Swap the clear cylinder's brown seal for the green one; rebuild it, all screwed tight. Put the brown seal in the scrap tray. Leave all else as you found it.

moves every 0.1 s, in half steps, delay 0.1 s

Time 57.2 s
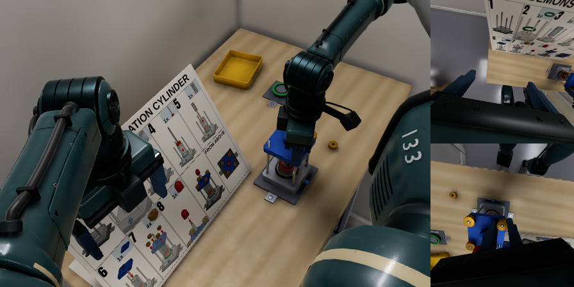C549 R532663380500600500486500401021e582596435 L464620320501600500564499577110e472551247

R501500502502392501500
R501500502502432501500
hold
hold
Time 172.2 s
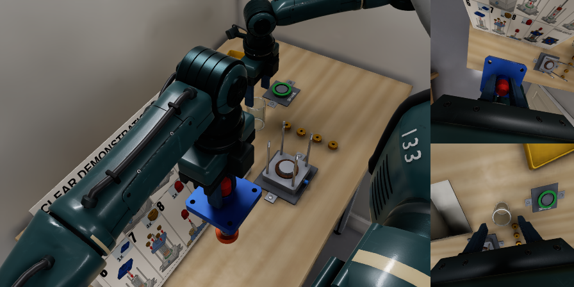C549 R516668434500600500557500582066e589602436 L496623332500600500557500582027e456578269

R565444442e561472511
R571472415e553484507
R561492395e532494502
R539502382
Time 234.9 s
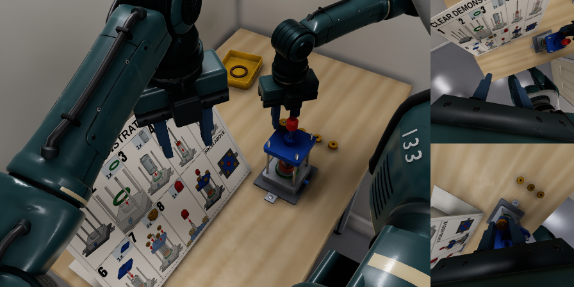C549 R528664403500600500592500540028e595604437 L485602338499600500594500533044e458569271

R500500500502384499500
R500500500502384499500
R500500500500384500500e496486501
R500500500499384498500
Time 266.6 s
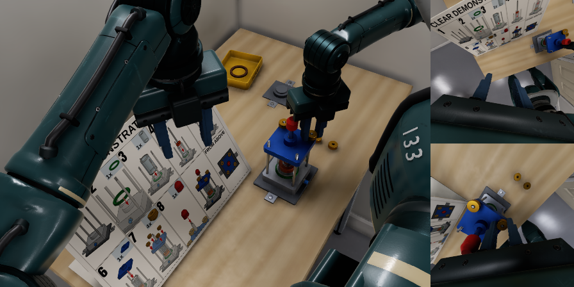C549 R542663393500600500599500516022e603611436 L485602338499600500594500533044e458568270

R502500499498606501500
R500500500501566502500
hold
R500500500500504500500
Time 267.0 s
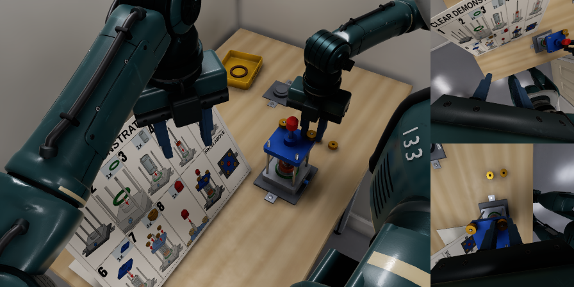C549 R542663393500600500584500446022e604614435 L485602338499600500594500533044e458568270

hold
hold
R500500500500496500515
R500500500500484500506
R500500500500448500500
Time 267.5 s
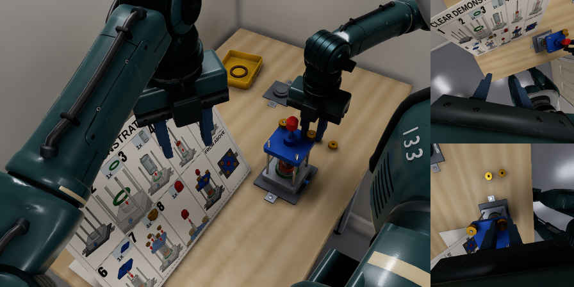C549 R542663393500600500584500446022e603614435 L485602338499600500594500533044e458568270

R500500500500412500500e502484506
R500500500500394500500
R500502500500386500500
R500502500500384500500
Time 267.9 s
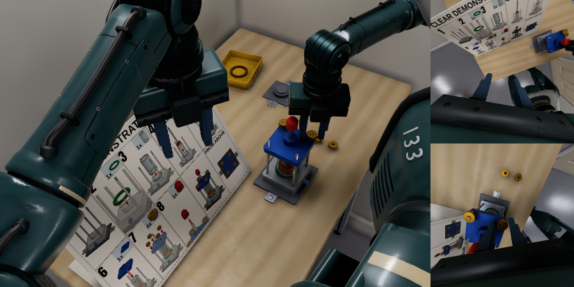C549 R542663393500600500600500501028e603611436 L485602338499600500594500533044e458568270

R501502502502384499500e499484504
R500500500502384499500
R500500500500384500500
R500500500500384500500
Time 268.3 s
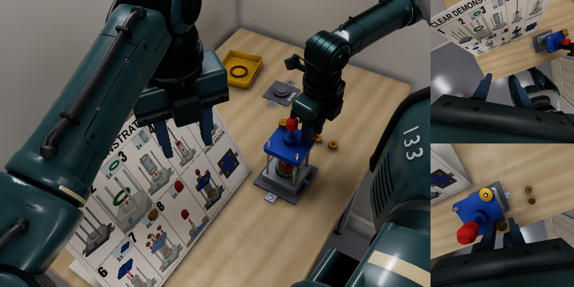C549 R542664393500600500562500578028e603609437 L485602338499600500594500533044e458568270

R500500500502384499500
R499500498502384499500e495486503
R500500500499392498500
R500498500499434498500
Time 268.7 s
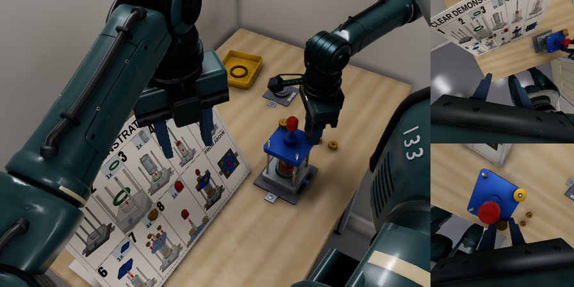C549 R542664393500600500468500595028e602606437 L485602338499600500594500533044e458568270

R500500500500478500500
hold
hold
R500500500500504500472
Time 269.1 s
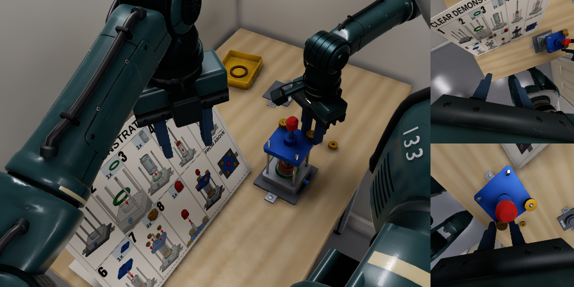C549 R542664393500600500451500587028e602605437 L485602338499600500594500533044e458568270

R500500500500514500500
R500500500500546500500
R501500502500576500500
R501500502500592500500e502504499
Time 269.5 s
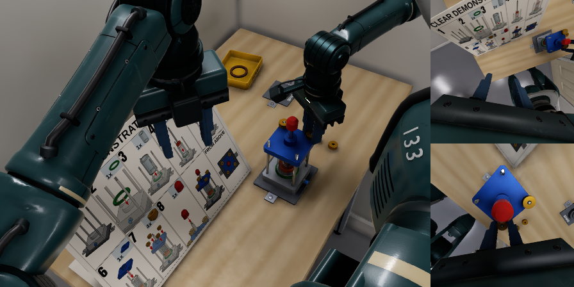C549 R542664393500600500466500594022e602606437 L485602338499600500594500533044e458568270

R501500502500600500500
R501500502500602500500
R501500502500602500500
R501500502500602500500
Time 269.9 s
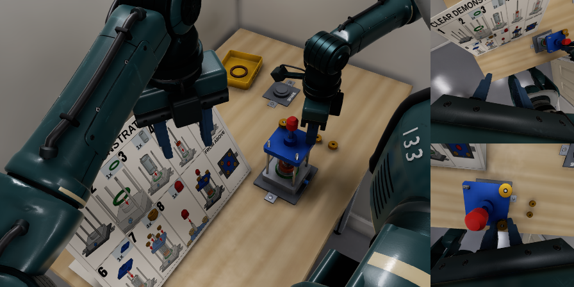C549 R542664393500600500538500593022e603608437 L485602338499600500594500533044e458568270

R501500502501602502500e504506499
R501500502501600502500
R501500502499600502500
R501500504499602502500
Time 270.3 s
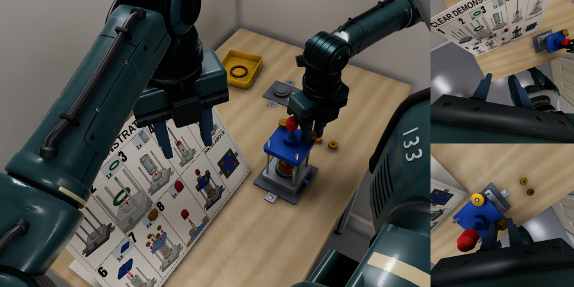C549 R542664393500600500592500540022e603610436 L485602338499600500594500533044e458568270

R501500504501602502500
R501500504500602500500e501506498
R501500504500594500500
R501500504500558500500
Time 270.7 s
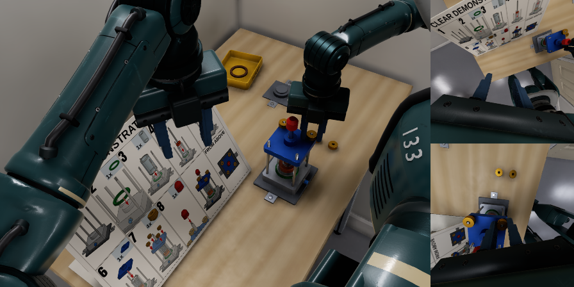C549 R541664393500600500593500464022e603613436 L485602338499600500594500533044e458568270

R503500503500522500500
hold
hold
R500500500
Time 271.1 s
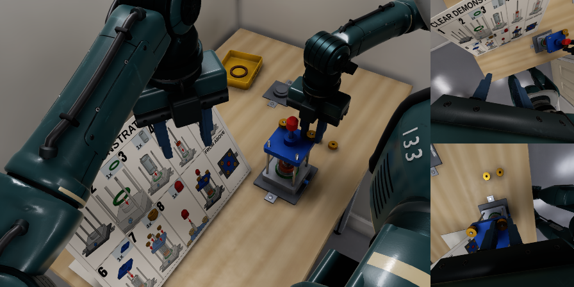C549 R541664393500600500581500441022e604614435 L485602338499600500594500533044e458568270

hold
hold
hold
R501500502500500500514
R502498501500500500506
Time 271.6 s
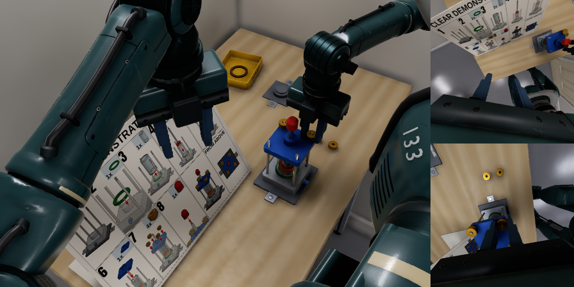C549 R541664393500600500581500441022e603614435 L485602338499600500594500533044e458568270

R502496501500496500500
R501480502500460500500
R501462502502418499500
R503468503502396499500
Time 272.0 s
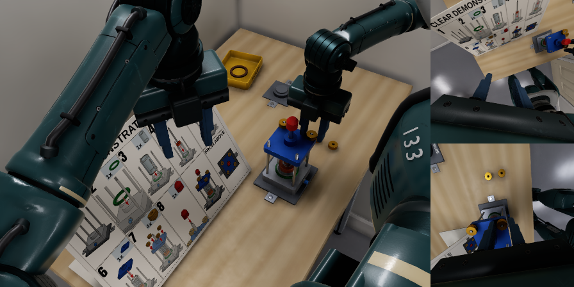C549 R542662393500600500587500451028e604613436 L485602338499600500594500533044e458568270

R504488509500390500500e508474506
R513498532500394500500e533468508
R523500556500398500500e555468504
R531520572500402500500
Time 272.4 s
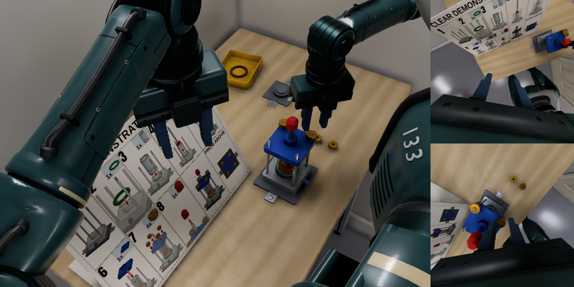C549 R544658398500600500592500538028e610605437 L485602338499600500594500533044e458568270

R535548580500406500500
R533572578502404499500
R524590560502398499500
R516598537502392499500
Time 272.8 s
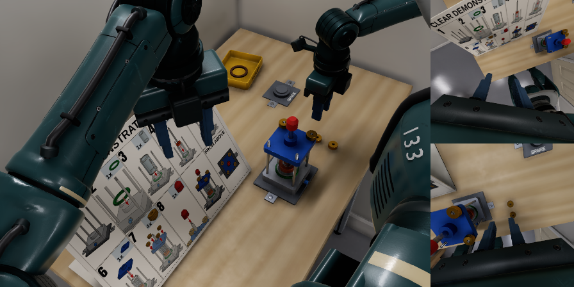C549 R550667413500600500551501586028e622604436 L485602338499600500594500533044e458568270

R507590517502390499500e493516498
R501570504502404499500
R498536501502446499500
R499510498500482500500
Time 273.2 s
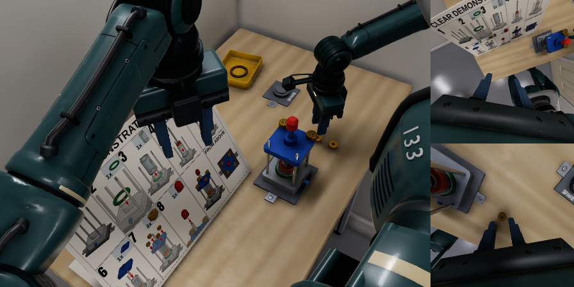C549 R553688418501600500471500596028e621609435 L485602338499600500594500533044e458568270

hold
hold
R500518500500502500506
R500534500
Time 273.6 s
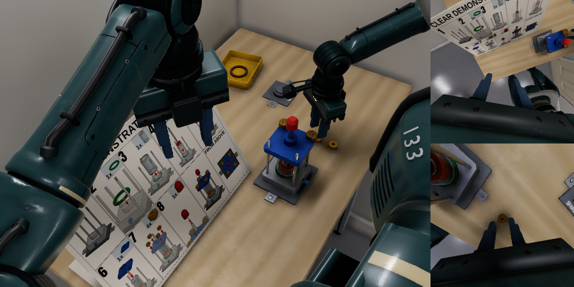C549 R552688418500600500467500595028e621609435 L485602338499600500594500533044e458568270

R499536498
R500530500
R500516500501500502500
R500504500
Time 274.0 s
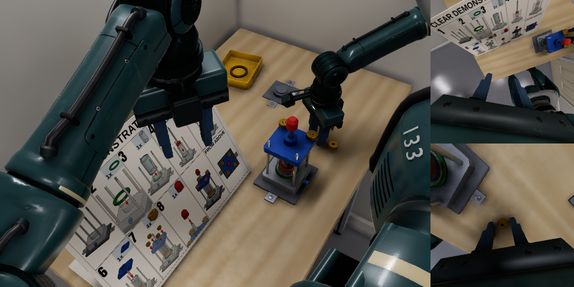C549 R552695418500600500468500595034e620612435 L485602338499600500594500533044e458568270

hold
hold
R500500500500500500466
hold
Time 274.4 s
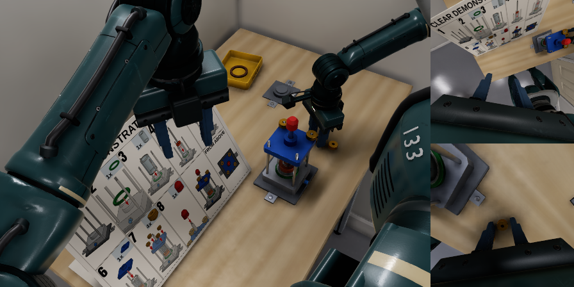C549 R552696418500600500468500595034e620612434 L485602338499600500594500533044e458568270

hold
hold
hold
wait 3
R500474500502454499500
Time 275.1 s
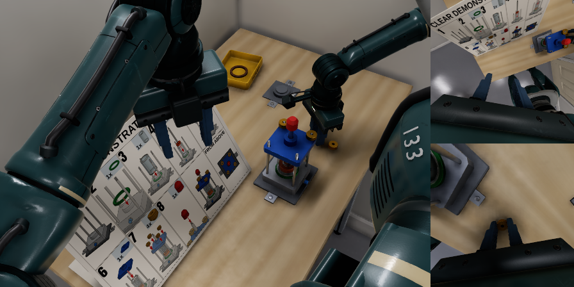C549 R552696418500600500468500595022e620612434 L485602338499600500594500533044e458568270

R500444500502406499500
R499416498500392500500
R503400495499392498500
R506394476501390498500e510456506
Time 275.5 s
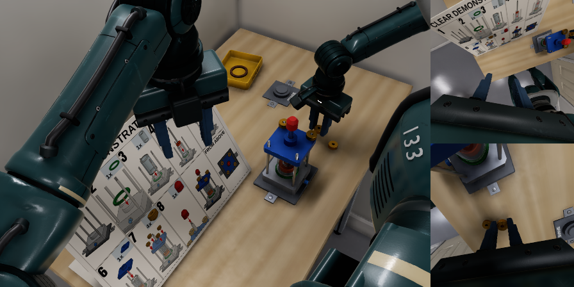C549 R552684418499600500423499563022e622607435 L485602338499600500594500533044e458568270

R505396449500390500500e502458506
R497410416500390500500
R483430389499390498500
R459460385501390498500
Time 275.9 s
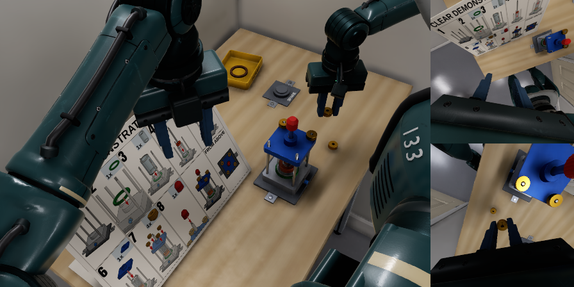C549 R552660404499600500403499474022e617598438 L485602338499600500594501533044e458568270

R437488394499390498500
R422500415500390500500e361504491
R422500438500392500500e384494485
R445500465500392500500
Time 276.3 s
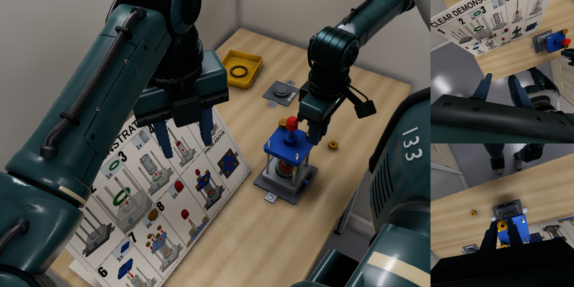C549 R540657385500600500446500416022e594599437 L485602338499600500594501533044e458568270

R471502485498392501500
R490508494498390501500
R498510499500398500500
R499508502500438500500
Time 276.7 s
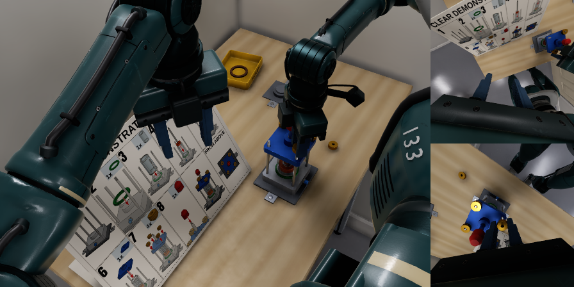C549 R533658379501600500527500404022e583598435 L485602338499600500594501533044e458568270

R501502502500480500500
hold
R500500500
R498502501500500500500
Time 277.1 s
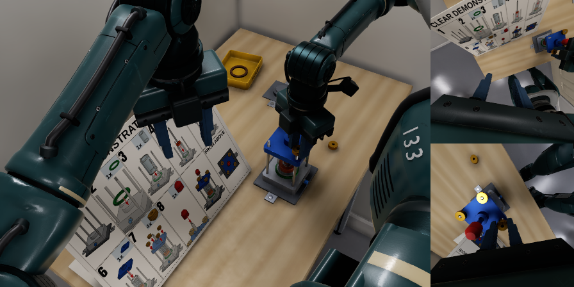C549 R533659380500600500552500415022e583598435 L485602338499600500594500533044e458568270

R500506500
R500508500
R500510500
R500512500501500502500
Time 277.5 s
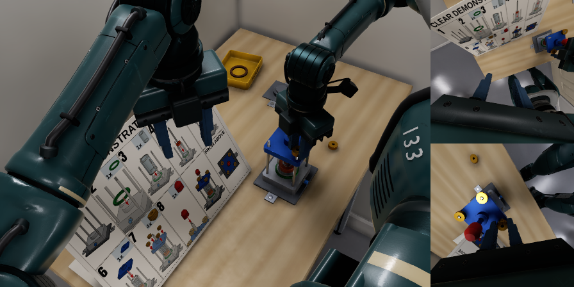C549 R532660380500600500552500415022e583599435 L485602338499600500594500533044e458568270

R500512500
R500510500
R500510500
R500510500
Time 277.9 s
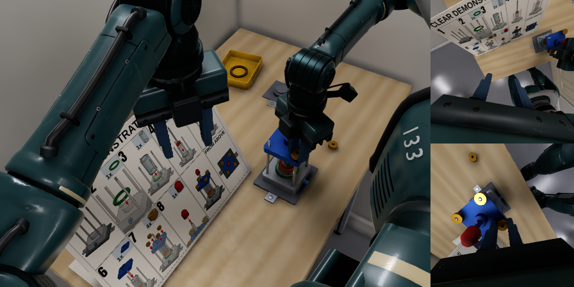C549 R533662380500600500552500415022e583600435 L485602338499600500594500533044e458568270

R500500500
hold
hold
hold
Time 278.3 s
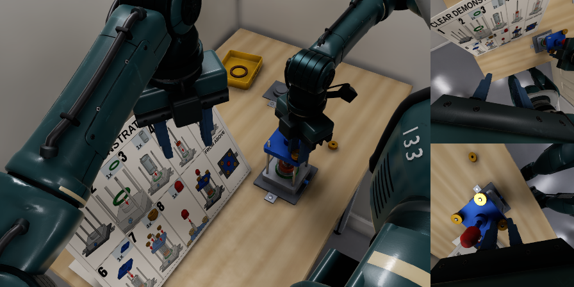C549 R533662380500600500552500415022e583600435 L485602338499600500594500533044e458568270

hold
hold
R498500501500548500500
R498500501498596501500
R498500501498612501500
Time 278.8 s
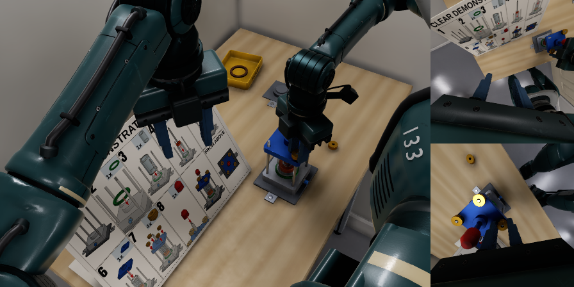C549 R533662380500600500529500404022e584602435 L485602338499600500594500533044e458568270

R498500501500614500500
R499500502500614500500
R499500502501614502500
R499500502501614502500
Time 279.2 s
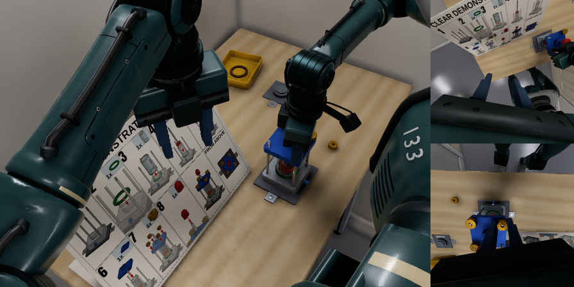C549 R533662379500600500456500410022e584605434 L485602338499600500594500533044e458568270

R499500504498614501500e503512497
R499500504498614501500
R499500504501616502500
R502500506501616502500
